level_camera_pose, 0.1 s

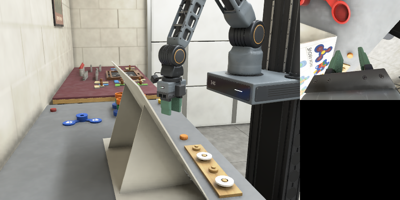R 72 272 922, -1 100 1, 70 0 71, 43. Base. Camera 360, 0 25 97, 100 1 0
R518568480499600501570500571043 B500500500

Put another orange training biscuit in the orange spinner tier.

R525573470500600500570501572043
